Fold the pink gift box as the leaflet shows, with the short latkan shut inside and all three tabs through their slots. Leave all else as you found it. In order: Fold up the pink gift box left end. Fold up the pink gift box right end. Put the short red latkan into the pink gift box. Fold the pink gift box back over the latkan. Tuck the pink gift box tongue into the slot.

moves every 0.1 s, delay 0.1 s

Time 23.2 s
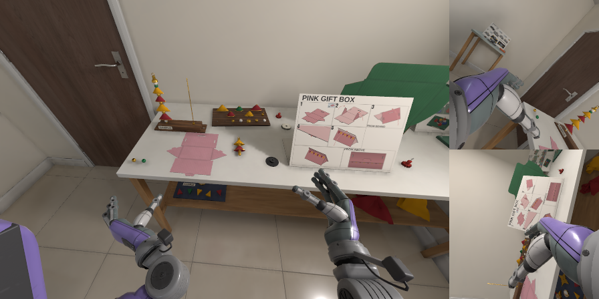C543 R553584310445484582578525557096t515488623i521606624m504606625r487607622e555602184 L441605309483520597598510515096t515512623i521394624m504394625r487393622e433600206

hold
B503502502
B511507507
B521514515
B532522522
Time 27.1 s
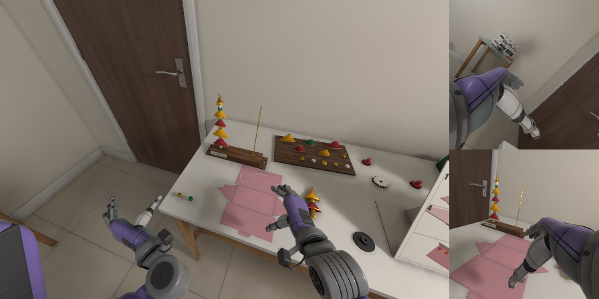C543 R537619311467582546526461588096t515488623i521606624m504606625r487607622e565605196 L441605309483520597598510515096t515512623i521394624m504394625r487393622e433600206

R501514496495487478500e505500508
R501510497497491484500e504500505
R501506497498494491500e503500502
R501502499e501500501
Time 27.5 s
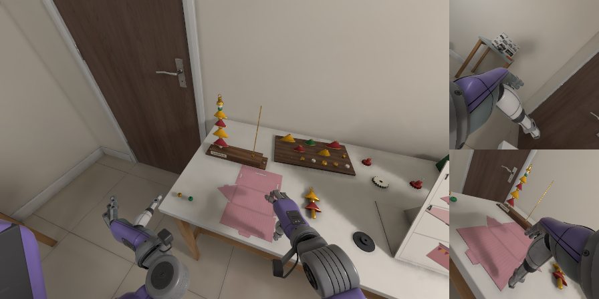C543 R538627308493593535491465593096t515488623i521606624m504606625r487607622e567605199 L441605309483520597598510515096t515512623i521394624m504394625r487393622e433600206

Re500500501
hold
hold
hold
L501499501501501500500
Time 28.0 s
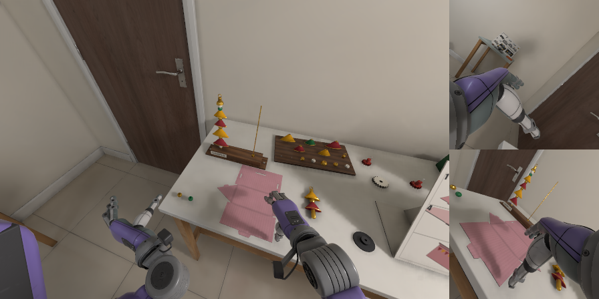C543 R539628308495594534488466593096t515488623i521606624m504606625r487607622e567605199 L441605309483520597598510515096t515512623i521394624m504394625r487393622e433600206

L504496504502502501500
L508492509504505502500e502502503
L514487515506508503500e503503505
L519482519509512504500e502503507
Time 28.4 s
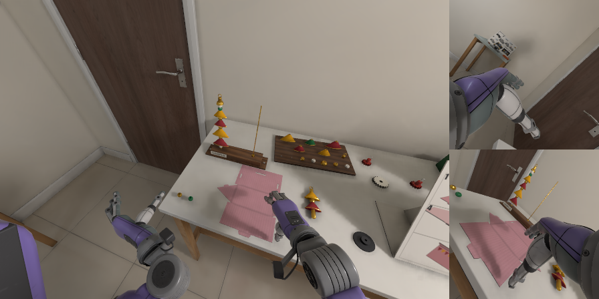C543 R539628308495594534488466593096t515488623i521606624m504606625r487607622e567605199 L444602312488515598599511510096t515512623i521394624m504394625r487393622e433600207

L525478521511515505500e501504509
L531474523512518507500e501505511
L539470524513520509500e502505514
L546468523514523511500e503505516
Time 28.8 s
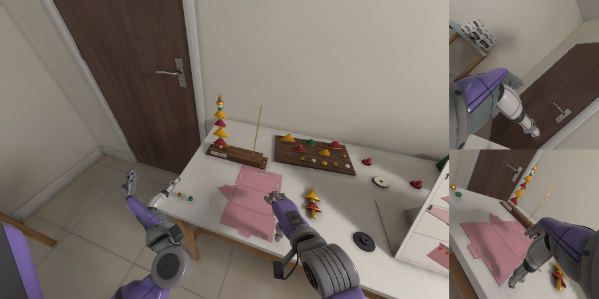C543 R539628308495594534488466593096t515488623i521606624m504606625r487607622e567605199 L456592321509500600598520491096t515512623i521394624m504394625r487393622e434602211

L553469520514526513500e503505517
L558473516513527515500e502506518
L563476512511528517500e502505520
L567483508509530520500e502505522
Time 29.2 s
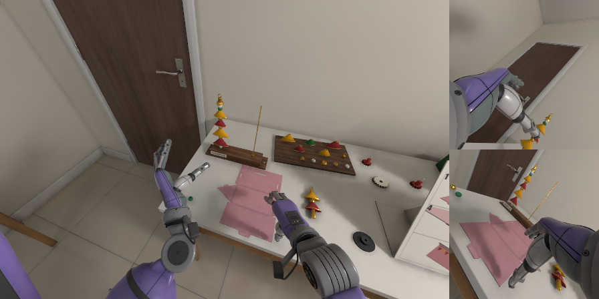C543 R539628308495594534488466593096t515488623i521606624m504606625r487607622e567605199 L480579329545487588583542463096t515512623i521394624m504394625r487393622e436604218

L567492504507529522500e502504522
L565502501505528525500e502504523
L561511499502527527500e503503525
L555522498499525530500e502503525
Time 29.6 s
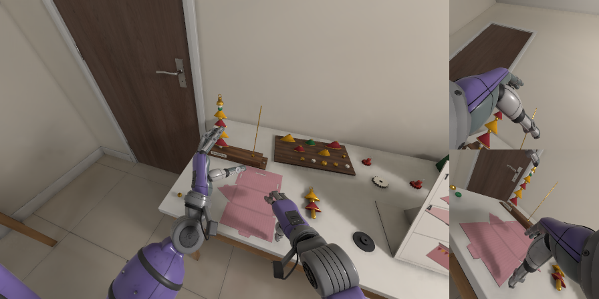C543 R539628308495594534488466593096t515488623i521606624m504606625r487607622e567605199 L509577330579501562545568442096t515512623i521394624m504394625r487393622e438607227

L545531499496521531500e503502525
L536539502494518533500e503501526
L523543505492513533500e503499525
L512545508491509534500e504499525
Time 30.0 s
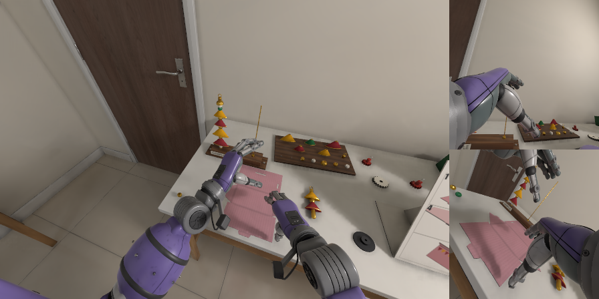C543 R539628308495594534488466593096t515488623i521606624m504606625r487607622e567605199 L527592329583541537495573431096t515512623i521394624m504394625r487393622e440607237

L500545510489505533500e504498523
L491542512489501531500e505498523
L483537514489498529500
L477533514489495528500
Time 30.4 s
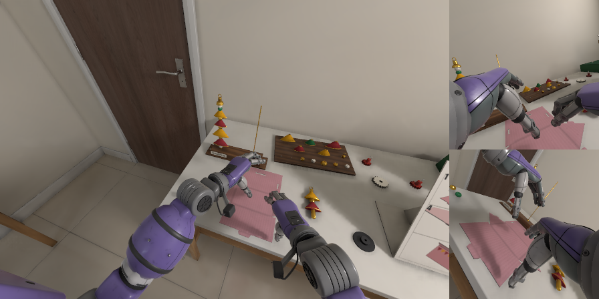C543 R539628308495594534488466593096t515488623i521606624m504606625r487607622e567605199 L525612333557579523462551423096t515512623i521394624m504394625r487393622e441607247

L473525513490493525500
L471519512491492522500e502496518
L472514511492492519500
L474511509494492516500
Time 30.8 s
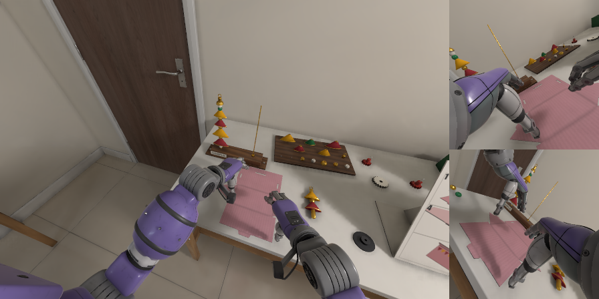C543 R539628308495594534488466593096t515488623i521606624m504606625r487607622e567605199 L512623338525596515457525413096t515512623i521394624m504394625r487393622e443606255

L477507507495492513500
L481504505496493511500
L486502503497495508500
L491502502498496505500
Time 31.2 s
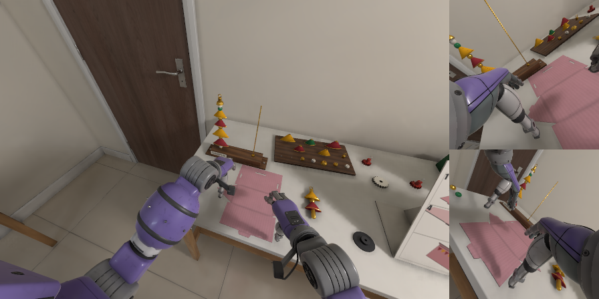C543 R539628308495594534488466593096t515488623i521606624m504606625r487607622e567605199 L502626340507599510463511408096t515512623i521394624m504394625r487393622e444605259

L496501501499498503500
L499500500
hold
hold
hold
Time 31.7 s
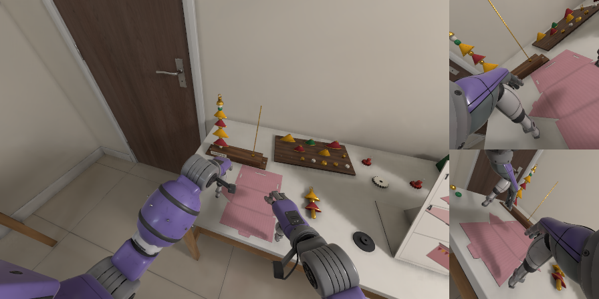C543 R539628308495594534488466593096t515488623i521606624m504606625r487607622e567605199 L501626341503600508465509407096t515512623i521394624m504394625r487393622e445604260

Lm500502500
Li498500500m500519499r500511501
Li496500500m500544486r500542494
Li495500500m502556462r502564467
Lm502542456r503552448
Li498500500m502519467r503525455
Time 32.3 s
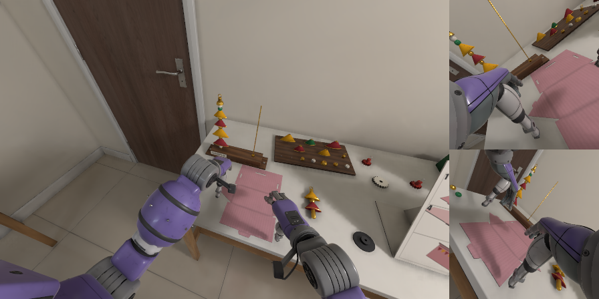C543 R539628308495594534488466593096t515488623i521606624m504606625r487607622e567605199 L501626341503600508465509407081t515512623i517394624m504438611r488436614e444604260

Lr501503475
Lm500501494r500500492
Lm500500496r500499496
Rt507504501i500503499m500501500
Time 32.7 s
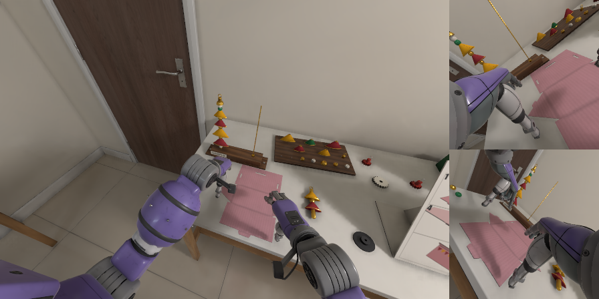C543 R539628308495594534488466593096t515488623i521606624m504606625r487607622e567605199 L501626341503600508465509407072t515512623i516395624m506457577r490460568e444604260

Rt537527501i501509496m500509499r500504499
Rt558557487i503525486m500522495r499513495
Rt551582467i505530479m500539482r496528485
Rt511588453i505530475m500536479r495531480
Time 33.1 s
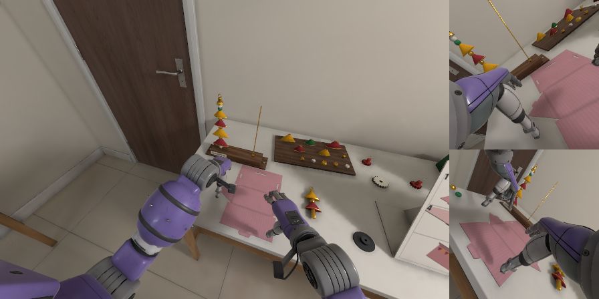C543 R539628308495594534488466593089t551511624i522615620m504616624r487611620e567605199 L501626341503600508465509407072t515512623i516394624m506457575r490460566e444604260

Rt486563463i503516485
Rt480533480i501505495r499509492
Rt488510495i501502498m501499501
Rt495497507i501493507m501475517r501487510
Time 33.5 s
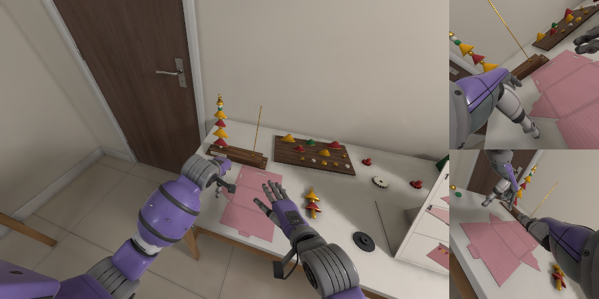C543 R539628308495594534488466593032t563599577i526640601m504652604r483642601e567605199 L501626341503600508465509407072t515512623i516394624m506457575r490460566e444604260

Rt491489513i502482514m501418517r503444521
Rt484483516i502475518m501394476r506403494
Rt477483511i502483511m501420446r506411454
Ri501489506m501468445r504452439
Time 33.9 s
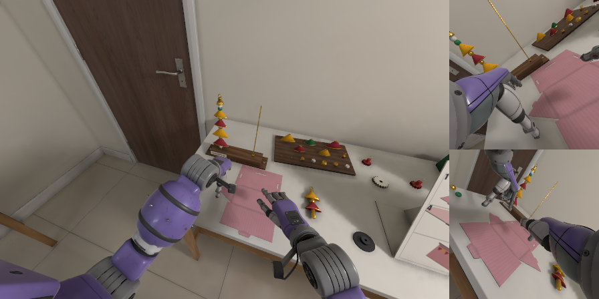C543 R539628308495594534488466593000t551591589i528624615m505572620r486585621e567605199 L501626341503600508465509407072t515512623i516394624m506457575r490460566e444604260

Rt491493502i500493503
Rt497497500m500500492
Rt499497501i500497501m500500497r500501496
R499507500t499498500 L500502501499501500500t500494502i500505502
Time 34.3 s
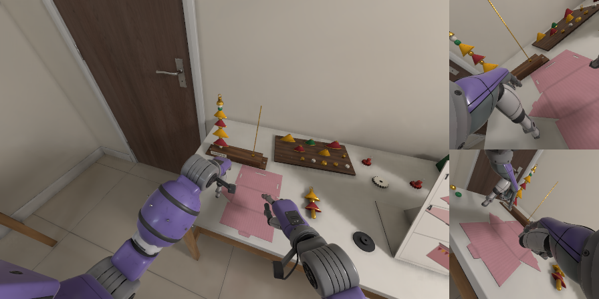C543 R539628308495594534488466593000t534580594i529611621m506540566r490537560e567605199 L501626341503600508465509407072t515512623i516394624m506457575r490460566e444604260

R499519501i500499500 L500504501499504500500t500489502i500511502
R499528502500500499500 L500506502499506500500t500489501i500511501
R499529503 L500507501499506501500t500489500i500512498
R499526502 L500507501499507501500t500492496i500510491
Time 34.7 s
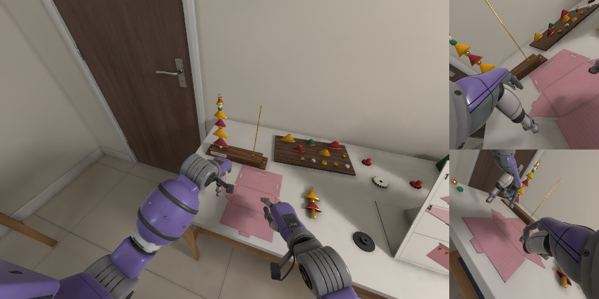C543 R538634308496594534488466593000t533578594i529610621m506540564r490537559e566605198 L501627341503600507461508408057t515503625i516405626m506457575r490460566e443604261

R500520500 L500508502498508501500t500491491i500512485
R500515499 L500509502498509501500t500489484i499506491
R500513498 L500509502498509501500i500503492
R500510498 L500510502498509501500i500502496
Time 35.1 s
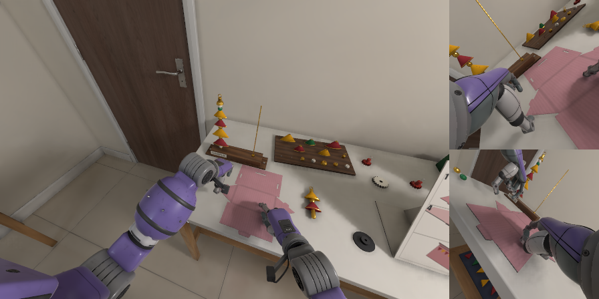C543 R538643309496594534487466593000t533578594i529610621m506540564r490537559e564605198 L501631342502600505451505413037t516490616i516419613m506457575r490460566e441603263

L500509502498508500500t499499501i500504497m500500499
L499508502499508500500t500495501i501507498m500500497r500500498
Ri500496502 L499508502499508501500t500500499i500500499m501500500r499500500
Ri500495502 L500508502499506501500m500500501
